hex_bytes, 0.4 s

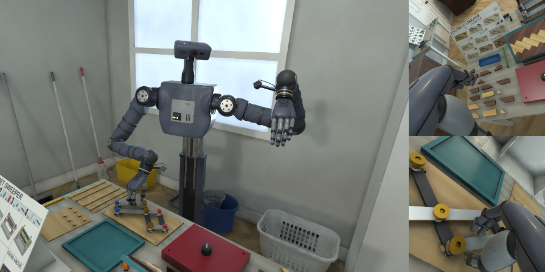R -280 671 1008, 0 100 0, -54 0 -84, 31, tips 15 24 124, 24 70 125, 6 70 126, -10 40 66, -21 39 59. L 264 248 811, 0 100 0, 27 0 96, 96, tips 15 12 123, 21 -106 124, 4 -106 125, -13 -107 122, -28 -104 102. Base. Camera 718, 2 30 95, 100 -6 0

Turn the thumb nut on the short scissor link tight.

9257D68027F07E981DADF800800800800800800800800800800800800800800800800800800800800800000800800800800800800800800800800800800800800800800800800
